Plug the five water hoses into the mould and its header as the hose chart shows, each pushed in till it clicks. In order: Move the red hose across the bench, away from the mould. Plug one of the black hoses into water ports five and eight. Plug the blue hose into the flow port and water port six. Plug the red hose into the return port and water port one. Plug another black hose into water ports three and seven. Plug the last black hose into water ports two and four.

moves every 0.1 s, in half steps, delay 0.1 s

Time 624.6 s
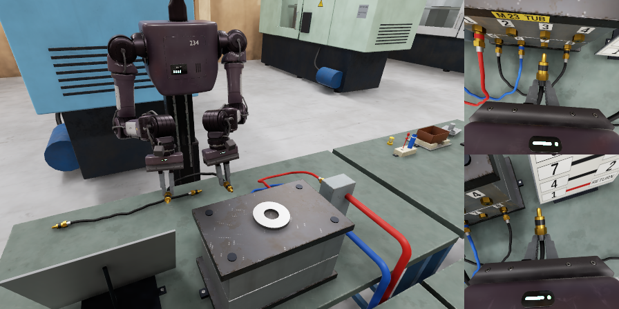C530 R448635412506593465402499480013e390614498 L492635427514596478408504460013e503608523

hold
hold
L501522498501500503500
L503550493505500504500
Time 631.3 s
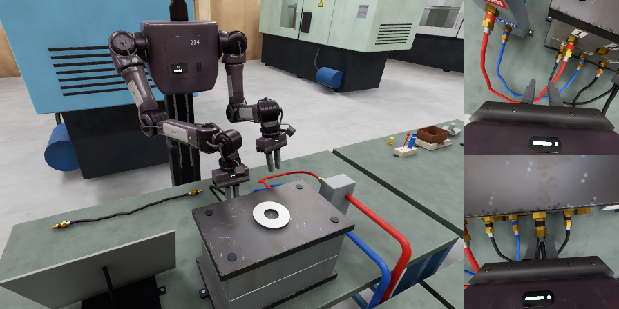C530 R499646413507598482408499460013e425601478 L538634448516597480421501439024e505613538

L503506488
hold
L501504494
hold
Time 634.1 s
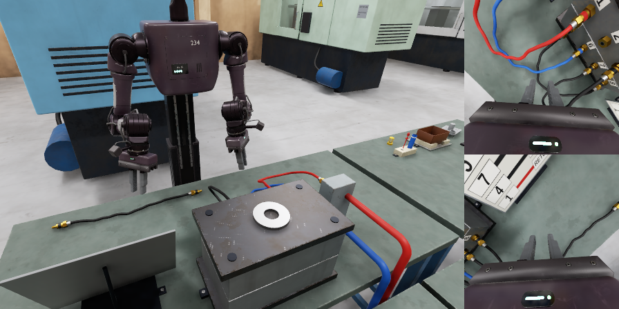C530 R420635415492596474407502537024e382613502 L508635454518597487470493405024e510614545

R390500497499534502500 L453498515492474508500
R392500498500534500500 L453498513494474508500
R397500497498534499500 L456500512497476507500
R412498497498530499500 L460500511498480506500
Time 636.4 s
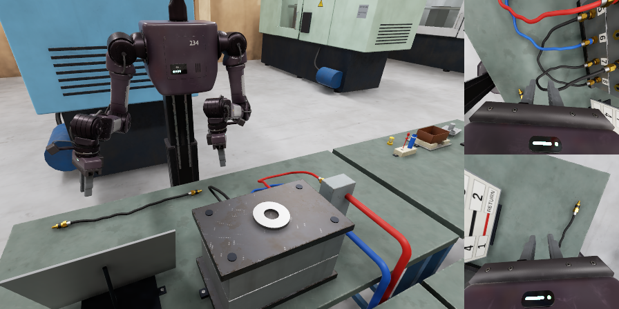C530 R381634412483596478429503570024e374613507 L489635458513598487500487401024e506614545

B501454500
B501457500
B500466500
B500479500
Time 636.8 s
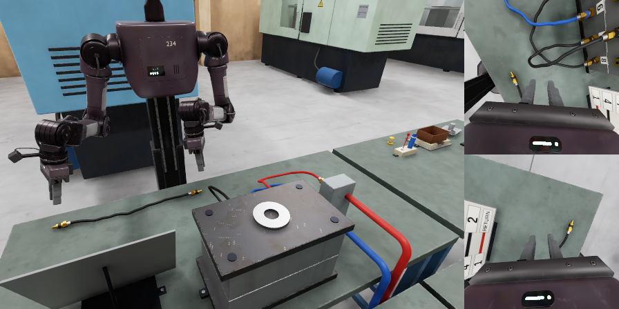C530 R358635402484596479429504570024e352613498 L466635448514598487500487401024e484614536

hold
hold
hold
hold
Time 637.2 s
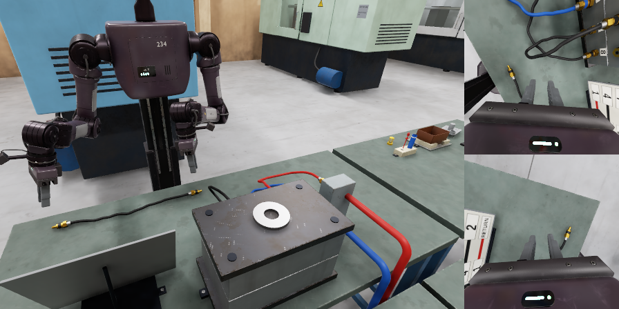C530 R356635401483596478429504570024e350613497 L465635447514598487500487401024e483614536

hold
hold
hold
hold
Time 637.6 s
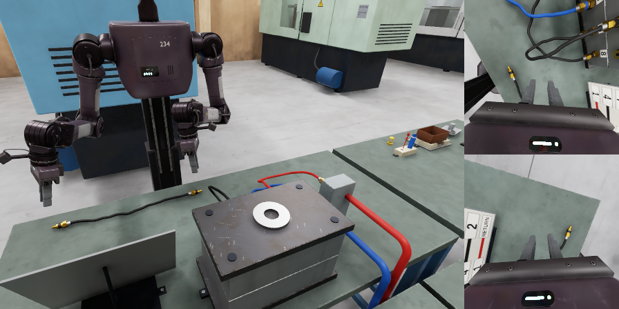C530 R356635401484596478429504570024e351613497 L465635447514598487500487401024e483614535

hold
hold
R495516522503508499500 L492518518503492499500
R487538540503518497500 L481538535505482498500
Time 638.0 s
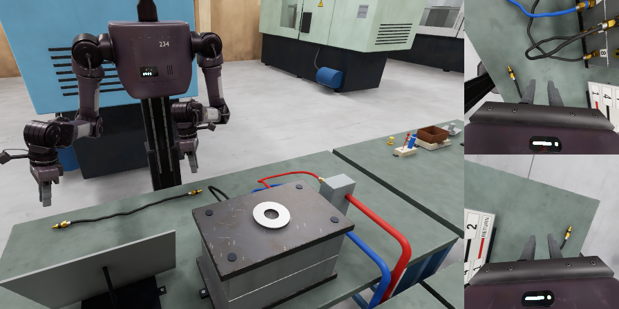C530 R357635402483596479429504571024e351613498 L465635448514598487501487401024e484614536

R481554559503524497500 L473554554508474497500
R479562569505528498500 L468562565510470498500
R479568576506532496500 L467568568512468498500
R482568573506532496500 L466568564511468500500
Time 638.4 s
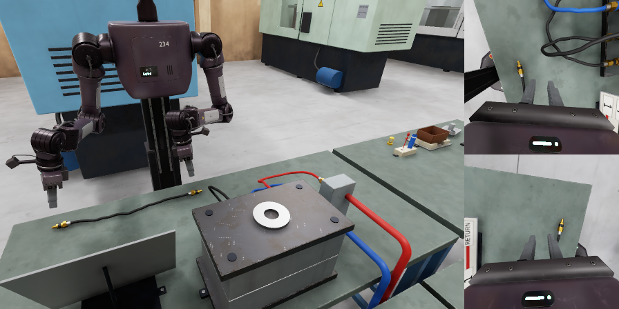C530 R353646413482597485442502581024e349612508 L459646457517598496518492402024e487614540

R485558561505526498500 L471558553511474500500
R487544547503520497500 L478544541508480501500
R493522527501512498500 L488524523504488502500
R500506511
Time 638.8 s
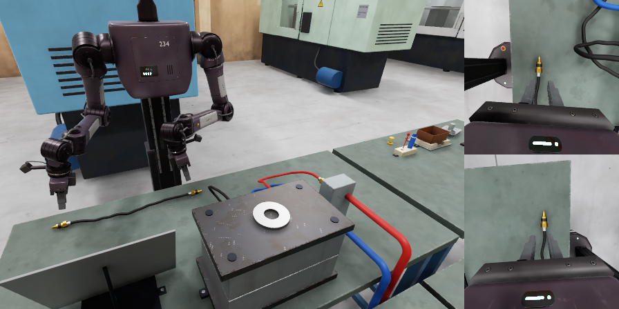C530 R349659426483598492459500591024e352610519 L453659469517598507537500407024e487614544

hold
hold
L501498503
hold
R499510502 L501512503
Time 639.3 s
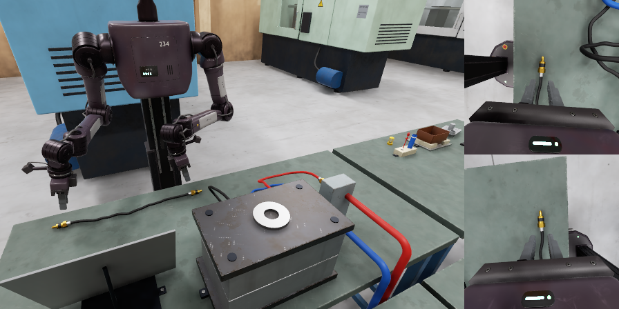C530 R349660427483598492461500592024e352609520 L452660470517598507539500408024e487614544

R500532500 L501534503
R502556501 L499558502
R502576501 L499578502
R501576503500502500500 L501576503
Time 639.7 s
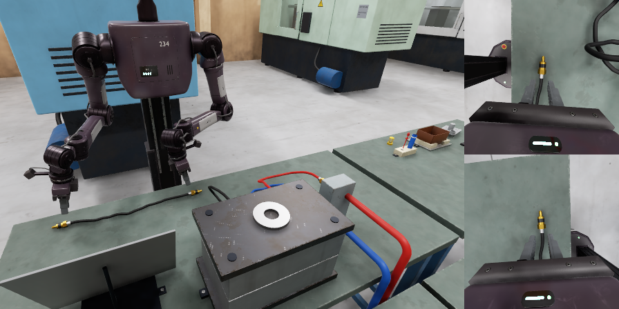C530 R349669427483598492461500592024e356610520 L452669470517598508539500408024e486614545

R501560503 L501560503
R501540503500500500500 L499540502
R501522503 L499522502
R501510503 L502510501
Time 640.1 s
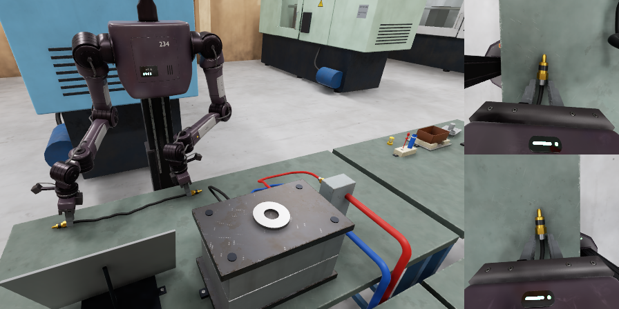C530 R349681426483598493462500592024e359611519 L452681470517598508539501408024e485614545

hold
hold
R501498503500500500476 L499498502500500500476
hold
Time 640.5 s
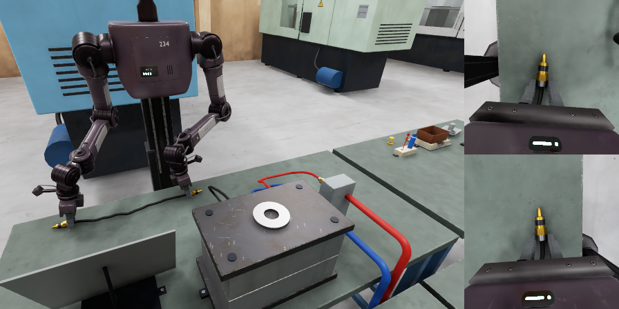C530 R349682426483598493462500592024e360611518 L452682470517598508539500408024e484614545

R499498502
hold
hold
hold
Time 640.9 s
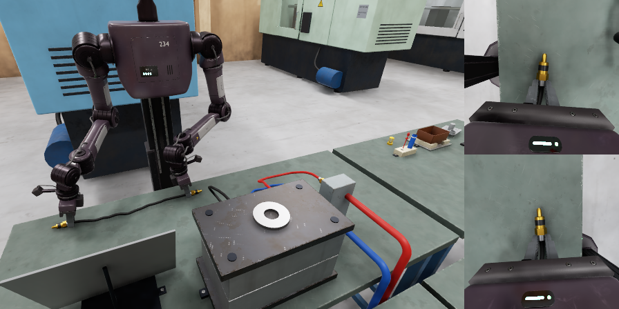C530 R349682426483598493462500592013e360612518 L452682470517598508539500408013e484614545

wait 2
R504470502500498500500 L504472502
R506440502 L504440502498502499500
R508414501500496500500 L504414500496504500500
R513398501500496500500 L503400497495506502500
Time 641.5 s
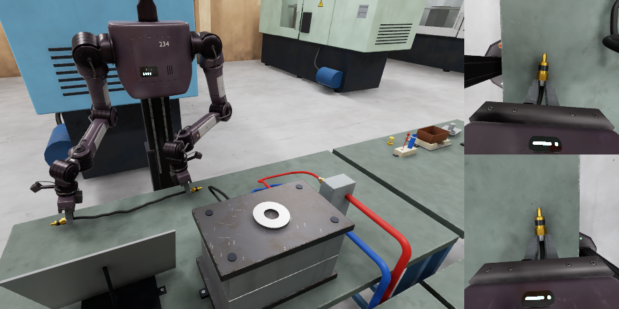C530 R349676426483598493461500592013e358611519 L452676470517598507538500408013e486614545

R517392501500494500500 L507394494492506503500e507498505
R527396498500490500500 L511398489492510503500
R552412496500480500500 L522414483494520499500
R577432493500468500500 L532432475496530498500
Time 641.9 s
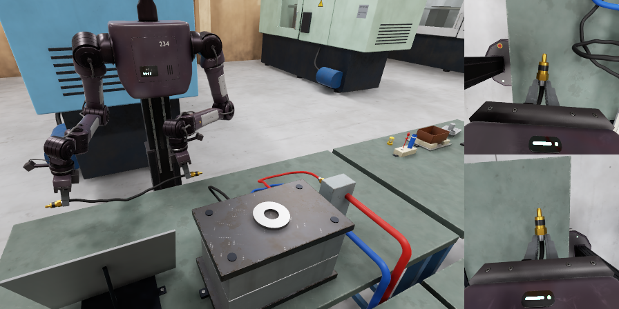C530 R353654426483598492456500590013e348609518 L454654468515599500533495406013e488613546

R589456490500464500500 L539456469499536497500
R593472490500462500500 L540472467499536497500
R595478492500462500500 L539478469499536497500
R595478492501462498500 L539480471500538496500
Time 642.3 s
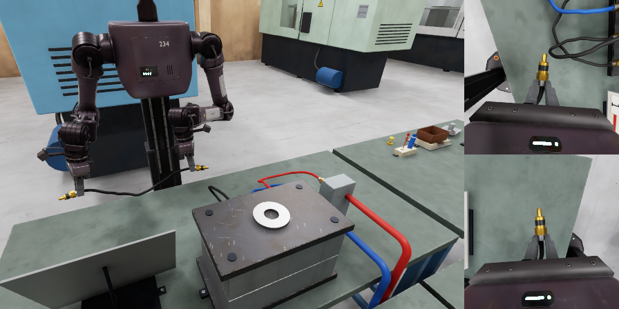C530 R374643423485598487431499573013e343610508 L463642460516599494505493400013e487614544

R593478492499462497500 L539480471500538496500
R595478492498464499500 L539480471500536496500
R595478492496464498500 L539480471502536496500
R593480490496462498500 L539480469502536496500
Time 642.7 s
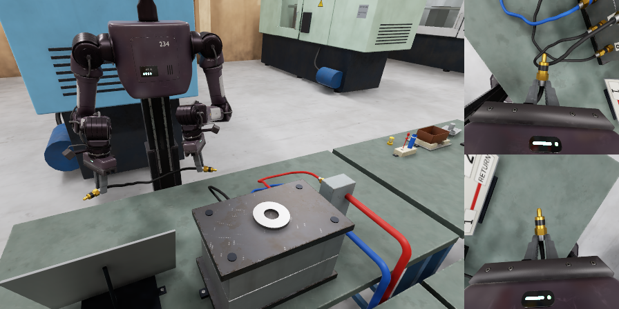C530 R394638421490598483414500551013e348612497 L471638453517598490476494403013e484614541

R593482490496462498500 L539482471502536496500
R595486491496462498500 L537486470502538496500
R595490492496462498500 L539490471502538496500
R595494492496464498500 L539494471502536496500
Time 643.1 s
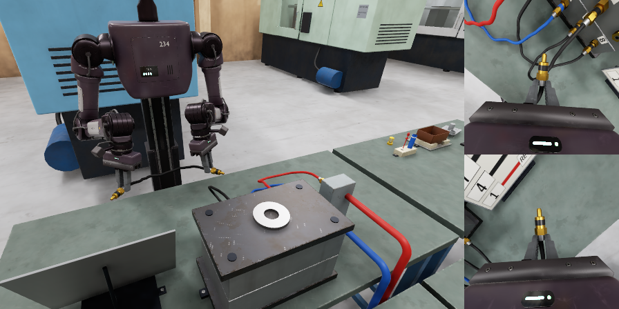C530 R415635418496598478403501524013e357613488 L480635446516598487450497414013e480614536

R593496492496464498500 L537496470500536496500
R592498493498462499500 L537498468496536494500
R592498493498462499500 L537498470494536493500
R592498493498464499500 L537496470493536491500
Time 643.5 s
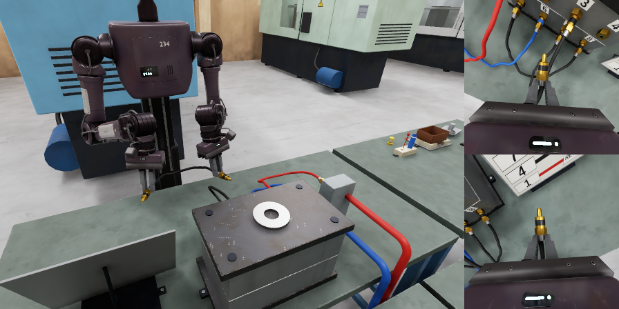C530 R433635416502597476400501499013e366613483 L487635439515597483430498429013e479614533

R589498494498464499500 L537496468493536491500
R589498494498464499500 L537498470494534493500
R576496495498470499500 L528498475496530494500
R556496496498476499500 L521498481498524495500
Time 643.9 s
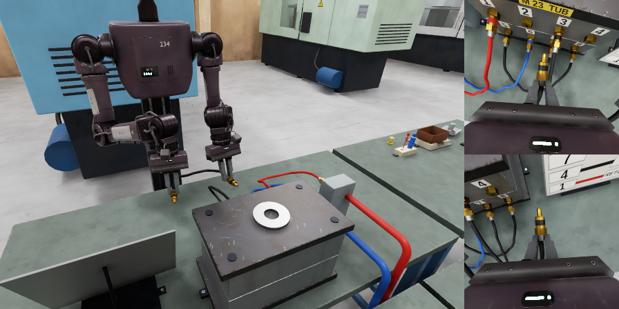C530 R456635414509597477405501468013e383611477 L496635431514595474412500453013e478614529

R529498499498486499500 L510498491
R508498501 L500496500498504499500
L497496503
hold
